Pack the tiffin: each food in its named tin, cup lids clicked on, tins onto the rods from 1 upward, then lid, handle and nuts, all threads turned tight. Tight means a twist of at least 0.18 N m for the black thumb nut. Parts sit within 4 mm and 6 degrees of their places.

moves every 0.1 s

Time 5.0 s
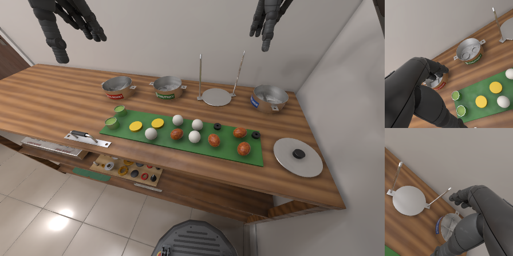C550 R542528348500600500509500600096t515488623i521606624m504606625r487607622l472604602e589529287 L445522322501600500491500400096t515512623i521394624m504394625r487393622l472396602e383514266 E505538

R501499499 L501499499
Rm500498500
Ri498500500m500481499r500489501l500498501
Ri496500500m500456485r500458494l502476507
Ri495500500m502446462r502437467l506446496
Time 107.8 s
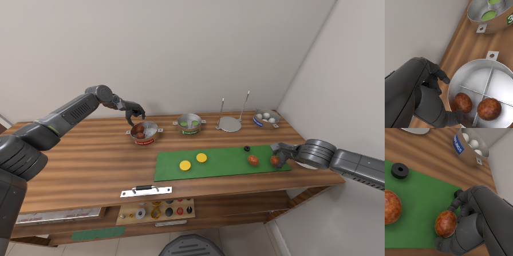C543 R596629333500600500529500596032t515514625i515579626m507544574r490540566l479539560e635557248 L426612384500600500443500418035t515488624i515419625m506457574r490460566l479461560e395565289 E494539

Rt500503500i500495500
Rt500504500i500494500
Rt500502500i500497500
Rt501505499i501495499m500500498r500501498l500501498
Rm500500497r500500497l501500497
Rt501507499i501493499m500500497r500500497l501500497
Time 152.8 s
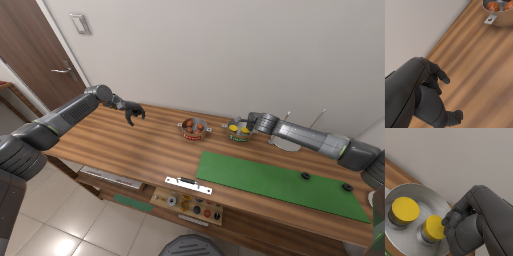C543 R576620380509596528523471593000t521544581i517548625m506544574r490540566l478539560e619569284 L426612383500600500443500418035t515488624i515419625m506457574r490460566l479461560e395565289 E494539

R500502499
R500505499
R500506498
R500506498
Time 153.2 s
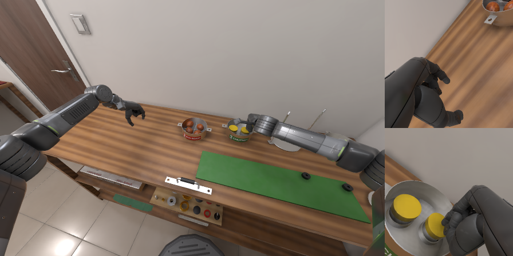C543 R577622380509596528523471593000t521544581i517548625m506544574r490540566l478539560e619570284 L426612383500600500443500418035t515488624i515419625m506457574r490460566l479461560e395565289 E494539

R500506498
R500506499
R500505499i500499500
R501508499
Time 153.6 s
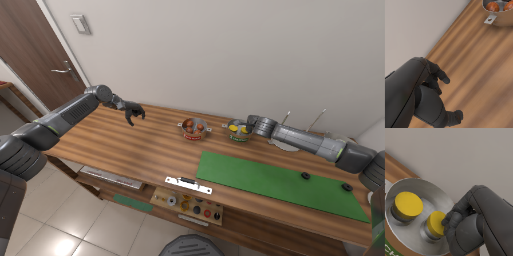C543 R577624380509595529523470592000t521544581i517548625m506544574r490540566l478539560e619571284 L426612384500600500443500418035t515488624i515419625m506457574r490460566l479461560e395565289 E494539

R501511499
R501513498
R501516497i500502501
R502517497
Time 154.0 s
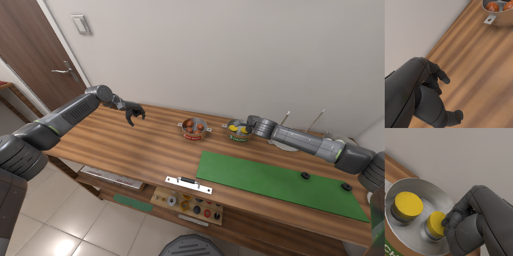C543 R577624381508595530524468592000t521544581i517547624m506544574r490540566l478539560e619572285 L426612384500600500443500418035t515488624i515419625m506457574r490460566l479461560e396565290 E494539

R502519498
R502520498i499501500
hold
hold
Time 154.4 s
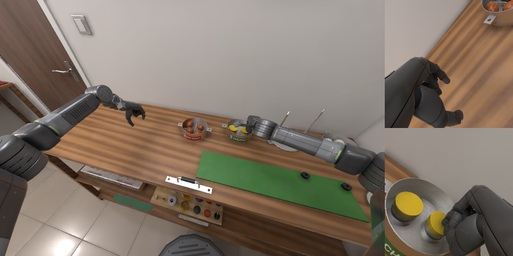C542 R577624381508595531523468592000t521544581i517548625m506544574r490540566l478539560e619572285 L426612384500600500443500418035t515488624i515419625m506457574r490460566l479461560e396565291 E494539

Ri500499500 L501500502
Ri499500500
R502517498i500499500
R502503498i500501500
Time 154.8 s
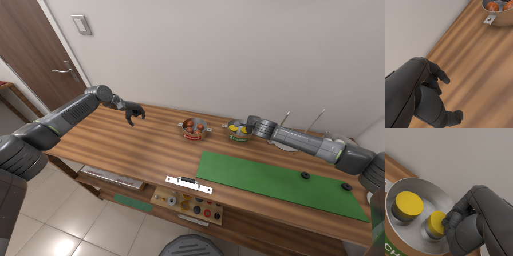C543 R577624381508595530523469592000t521544581i517549625m506544574r490540566l478539560e619572285 L426612384500600500443500418035t515488624i515419625m506457574r490460566l479461560e396565290 E494539

R502487499
R502471500
R500463499i500502501
R499476497i500502501
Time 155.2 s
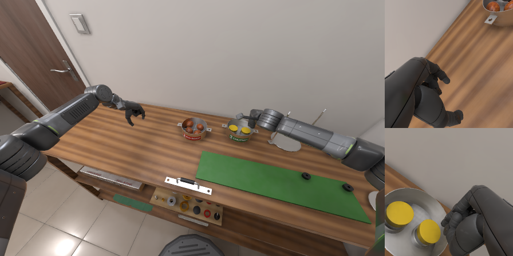C543 R577613379509596528524470593000t521544581i518547624m506544574r490540566l478539560e620568283 L426612383500600500443500418035t515488624i515419625m506457574r490460566l479461560e395565289 E494539

R500491498
hold
R500499500
hold
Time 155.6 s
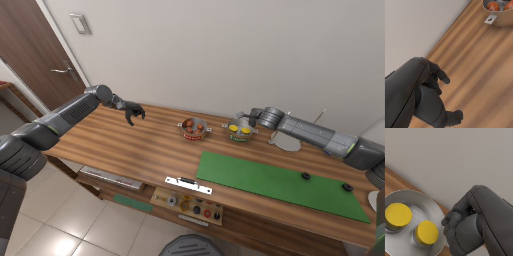C543 R577613380509596528524471593000t521544581i518548625m506544574r490540566l478539560e620568283 L426612383500600500443500418035t515488624i515419625m506457574r490460566l479461560e395565289 E494539

Rt499501507i499509502m500500504
Rt498492529i499528504m500502520r500499513l500498506
Rt495468542i501542503m498522542r498508537l500501527
Rt495449533i503549498m498555544r497544553l497525546
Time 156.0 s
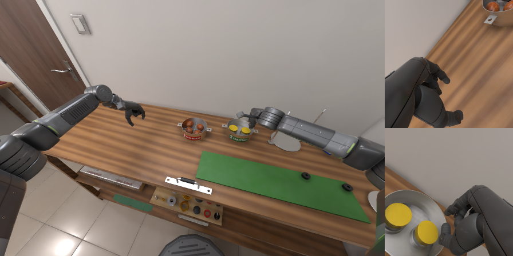C543 R577613380509596528523471593027t518525619i517581629m504555610r489542595l479537579e620568283 L426612383500600500443500418035t515488624i515419625m506457574r490460566l479461560e395565289 E494539

Rt497456513i504533495m499552527r496560539l493560536
Rt498473500i503517496m501532507r498549515l494556515
Rm500517500r501523500l499535496
Rm500509499r501513498l500515494
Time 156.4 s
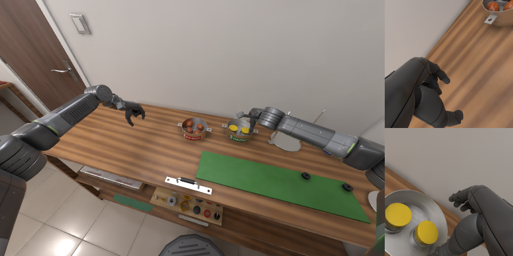C543 R577613380509596528523471593096t515488623i521605624m504603626r487600623l472598605e620568283 L426612383500600500443500418035t515488624i515419625m506457574r490460566l479461560e395565289 E494539

Rm500506499
R501497498t500502501i500497501m500498500r500499499l500488505
R506488494500502500500t500507501i500491501m500491500r500490500l500493504
R514477488501505500500t500511501i500489501m500488500r500489500l501495502
